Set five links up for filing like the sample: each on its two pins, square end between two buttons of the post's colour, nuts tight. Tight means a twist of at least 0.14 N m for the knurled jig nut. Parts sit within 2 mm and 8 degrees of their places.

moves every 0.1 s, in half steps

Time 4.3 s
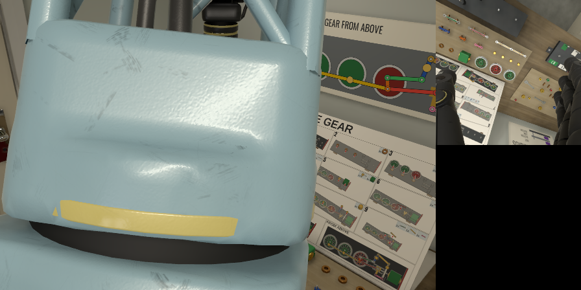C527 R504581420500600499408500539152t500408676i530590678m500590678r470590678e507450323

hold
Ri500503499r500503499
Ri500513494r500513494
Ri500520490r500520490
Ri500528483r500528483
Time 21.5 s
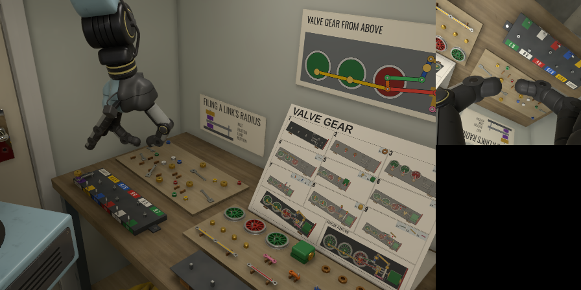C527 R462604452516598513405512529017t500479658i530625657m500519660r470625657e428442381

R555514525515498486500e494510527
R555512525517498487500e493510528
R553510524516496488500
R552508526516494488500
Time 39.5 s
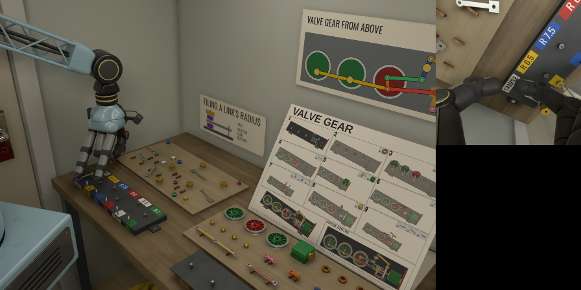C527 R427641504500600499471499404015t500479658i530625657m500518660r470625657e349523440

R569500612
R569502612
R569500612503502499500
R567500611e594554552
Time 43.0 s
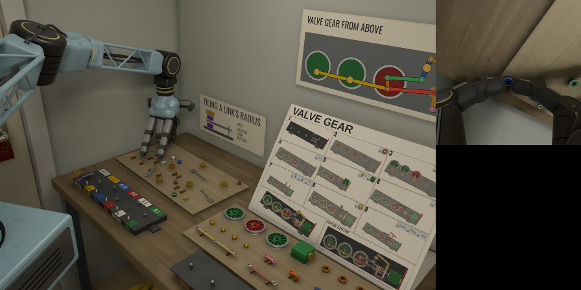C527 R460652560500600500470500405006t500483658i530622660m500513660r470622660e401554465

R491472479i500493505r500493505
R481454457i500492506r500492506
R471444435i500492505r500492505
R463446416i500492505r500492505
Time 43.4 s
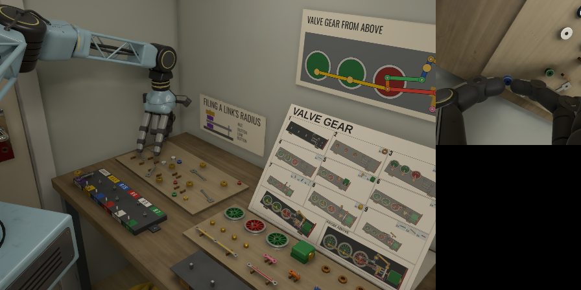C527 R456644552500600501470501405006t500483658i530612667m500513660r470612667e389544462

R456456400
R453470390i500497502r500497502
R452484384e404448451
R451494381e409458450
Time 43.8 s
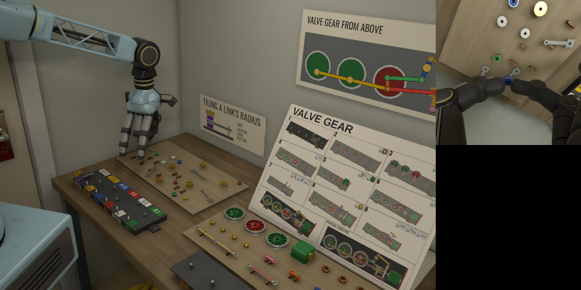C527 R448637532500600502470501405006t500483658i530607670m500513660r470607670e369529452

R449500380
R449500380
R451500381
R450500383e433462440
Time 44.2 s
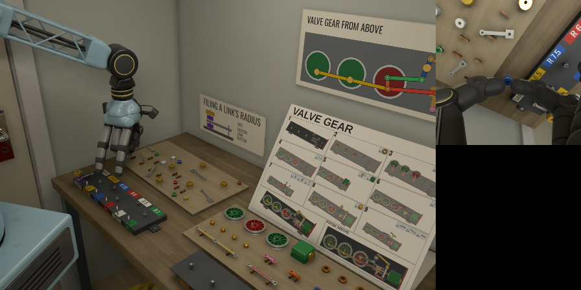C527 R436637504500600501470501405006t500483658i530606671m500513660r470606671e352519440

R450500383e437462438
R452500384497498501500e441464438
R457502394
R463508412
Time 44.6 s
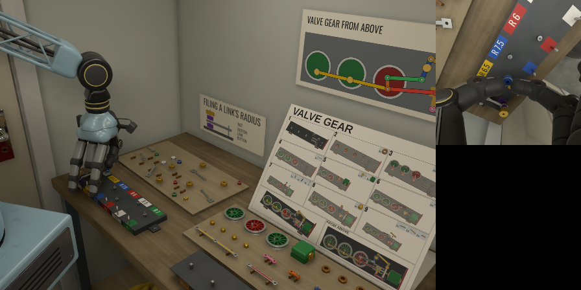C527 R426637480500600501471501404006t500483658i530606671m500513660r470606671e340511427

R474514441
R485518466
R495518485
R499512495
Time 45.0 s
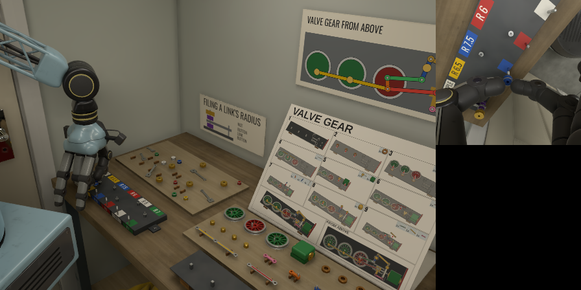C527 R422640471500600501471501404006t500483658i530606671m500513660r470606671e337509423

hold
hold
hold
R502504501
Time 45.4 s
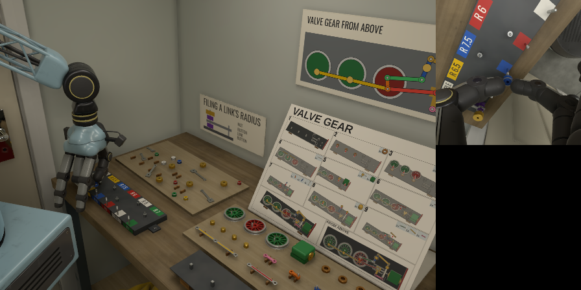C527 R422641471500600500471500404006t500483658i530606671m500513660r470606671e337510424

R502508501
R500510500
R500510500
R500510500
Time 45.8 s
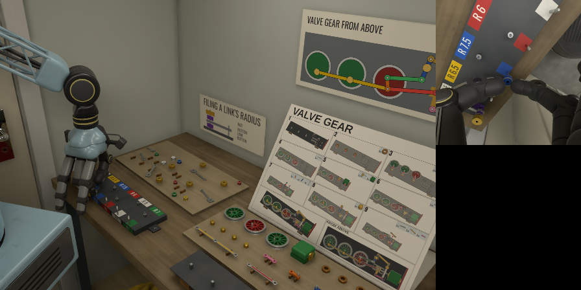C527 R422644471500600500471500404006t500483658i530606671m500513660r470606671e337511425

R500510500e496510502
R500510500e495512501
R501510498
R501510498
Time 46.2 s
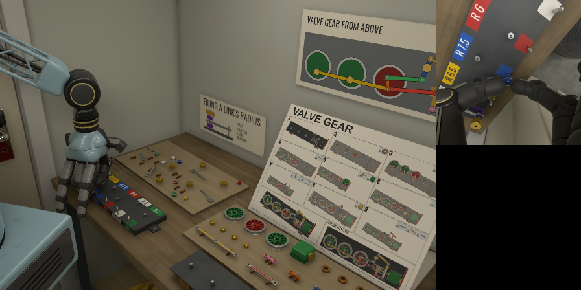C527 R422646471500600500471500404006t500483658i530606671m500513660r470606671e337513425

R500510500
R500510500
R500510500
R500510500
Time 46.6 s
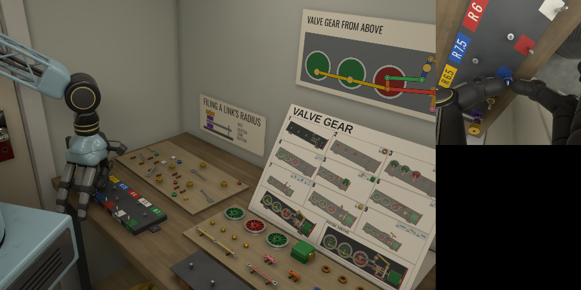C527 R422648471500600500471500404006t500483658i530606671m500513660r470606671e337514426

R500510500
R500510500
R500510500
hold
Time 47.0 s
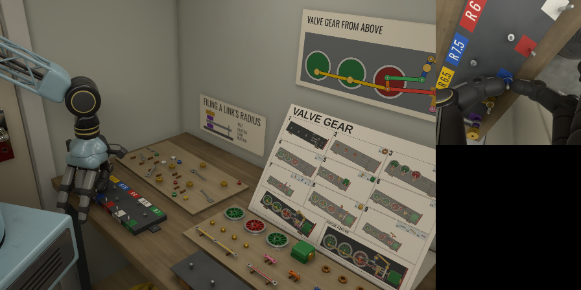C527 R422650471500600500471500404006t500483658i530606671m500513660r470606671e337516427

R500502500
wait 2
Rt500502499m500497499
Rt500501500m500499500
Rt500499500m500501500
hold
Rt500498500m500502500
Rt500496500i500507496m500504500r500507496
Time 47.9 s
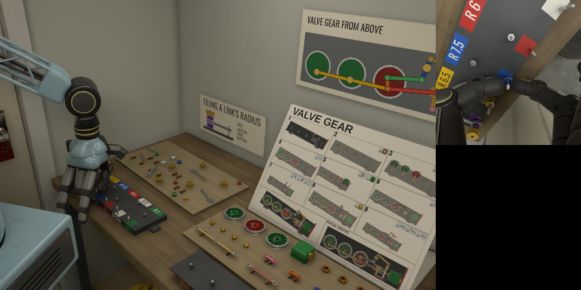C527 R422650471500600500471500404009t500482659i530606670m500514661r470606670e337516427

Rt500497500i500513492r500513492
Ri500514490r500514490
Rt500500499i500510492r500510492
Ri500507494r500507494
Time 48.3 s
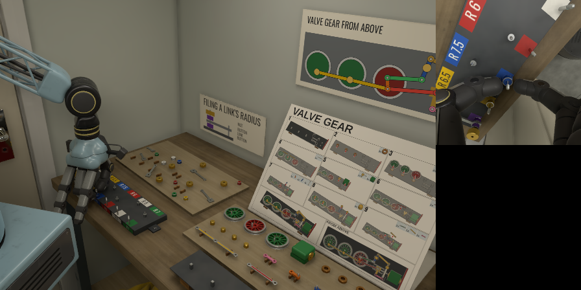C527 R422650471500600500471500404014t500480658i530621660m500517661r470621660e337516427

hold
hold
R501498498i500501499r500501499
R503484499i500501499r500501499
R506468501500502500500
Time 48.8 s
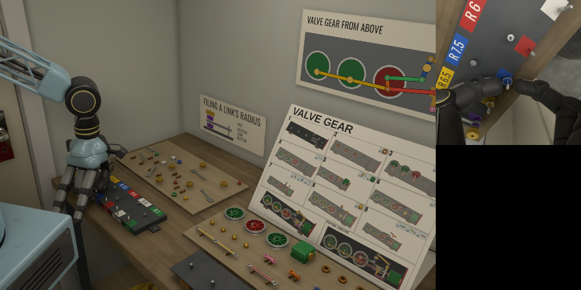C527 R422650471500600500471500404014t500480658i530624658m500517661r470624658e337515427

R525458505500512500500
R551460511500524500500e524492519
R584474519500538500500e544510544
R606488525500548500500e563522562
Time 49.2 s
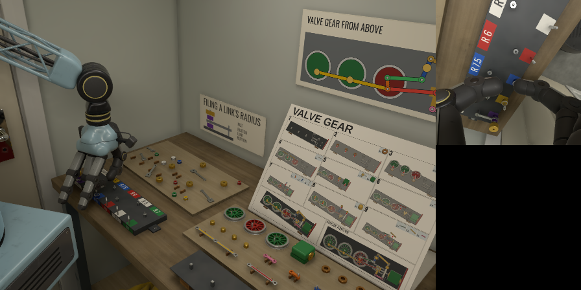C527 R432641473500600500455500411014t500480658i530625657m500517661r470625657e343513431

R620496528500554500500e579530571
R625498528500556500500
R625500528500556500500
R623500527501556498500
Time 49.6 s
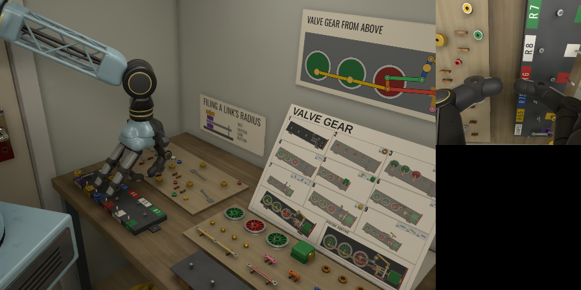C527 R458641479500600500423500436014t500480658i530625657m500517661r470625657e361519446

R623500527501558498500e589538554
R623498527501558498500e594540550
R625500528500556500500e598538546
R625500528501556498500e600538539
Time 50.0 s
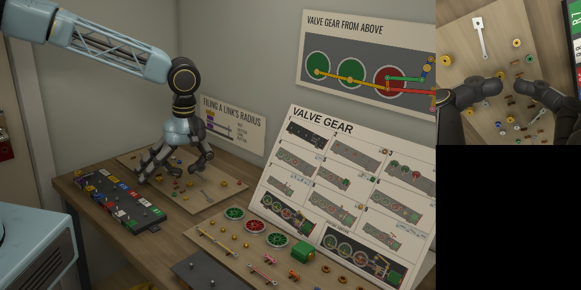C527 R485641485500600500403500474014t500480658i530625657m500517661r470625657e382528457

R623500527501556498500e601538533
R617500526503554499500e602536527
R609506524503550499500
R592514521501542498500
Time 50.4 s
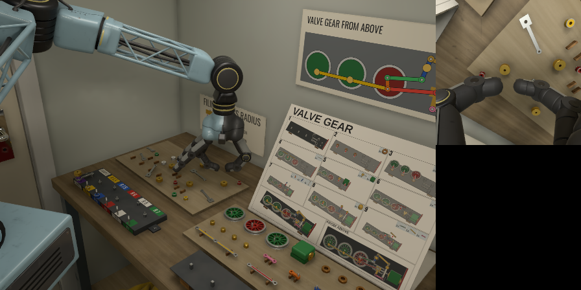C527 R507641490500600500401500510014t500480658i530625657m500517661r470625657e404536463

R561522515501528498500
R534528508503516499500
R513524505503508499500
R503516502
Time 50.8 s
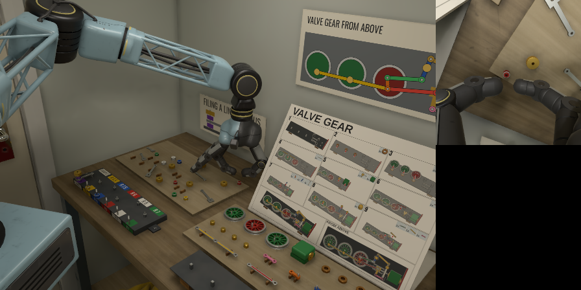C527 R519646493500600500405500530014t500480658i530625657m500517661r470625657e413541465

hold
hold
R500500500
R500508500
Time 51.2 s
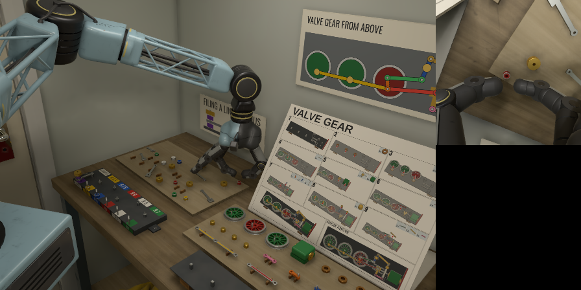C527 R519647493500600500405500530014t500480658i530625657m500517661r470625657e413542465

R502516501
R503520499
R503520499
R500514500
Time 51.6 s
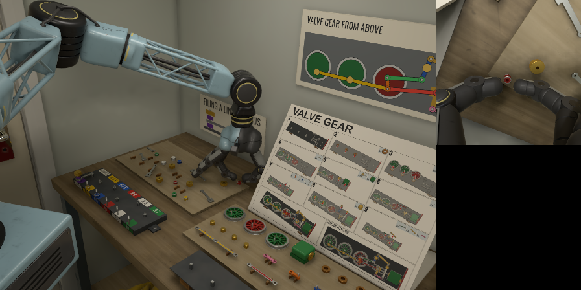C527 R520651493500600500405500530014t500480658i530625657m500517661r470625657e414544465

R500508500
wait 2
R500500500
hold
Rt500502500m500497499
Rt500505500m500494499
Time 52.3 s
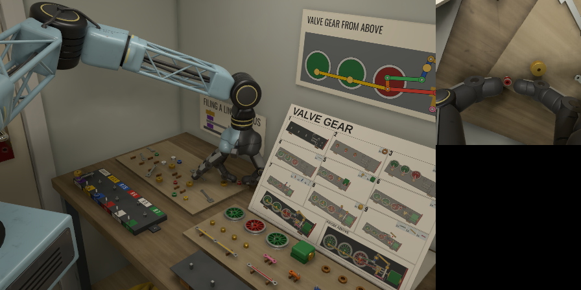C527 R520652493500600500405500530013t500480658i530625657m500517661r470625657e414544465

hold
Rt500504500m500495500
Rt500504500m500495500
Rt500500499i500499501m500498499r500499501
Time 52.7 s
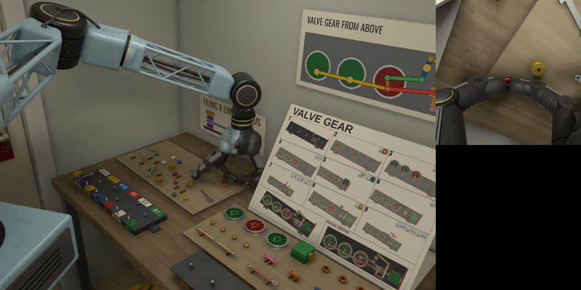C527 R520652493500600500405500530005t500484658i530625657m500512660r470625657e414544465

R500498500t500501498i500494505m500496497r500494505
R500484500i500493506r500493506
R495462497t500503498i500492506m500496498r500492506
R476444490i500492506r500492506
